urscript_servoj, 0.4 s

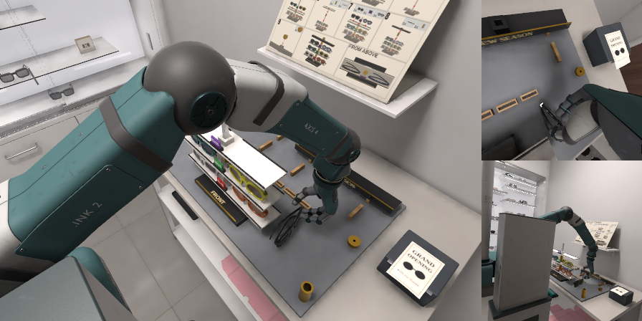R joints 101 54 80 53 58, -6 -543 98, 58 30 -76, -73 -21 -65, 22, tips 15 29 124, 21 65 125, 4 66 125. Torso joints 719. Base. Camera -238 -161 712, 55 -44 -71, -65 -76 -3
servoj([1.7582, 0.9464, 1.3913, 0.9234, 1.0208])
rq_move(198)
set_thumb([0.015, 0.029, 0.124])
set_index([0.021, 0.065, 0.125])
set_middle([0.004, 0.066, 0.125])
set_torso([0.719])
set_base([0.000, 0.000, 0.0000])

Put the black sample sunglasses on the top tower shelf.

servoj([1.7561, 1.0038, 1.3705, 0.8869, 1.0056])
set_thumb([0.015, 0.028, 0.124])
set_middle([0.004, 0.065, 0.125])
